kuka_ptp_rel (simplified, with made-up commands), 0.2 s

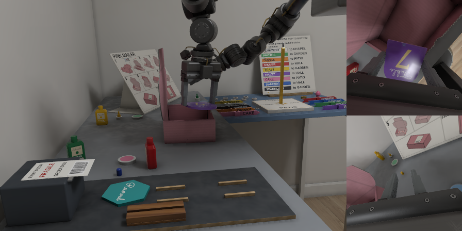R joints 33 56 -78 110 22 -39 84, 566 -302 136, 87 17 -47, 0 -94 -34, 32. L joints 83 5 -109 97 -71 -16 127, 469 41 122, 11 -1 -99, -80 -59 -8, 84. Torso joints 855. Base. Camera 298 918 305, 27 -93 -25, -96 -27 -5

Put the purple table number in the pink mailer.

R: PTP_REL {A1 -0.02, A2 0.00, A3 0.00, A4 0.07, A5 0.06, A6 -0.06, A7 -0.07}
L: PTP_REL {A1 -2.04, A2 -5.59, A3 3.12, A4 -11.55, A5 -0.07, A6 0.29, A7 10.18}
L: GRIP(79.5)
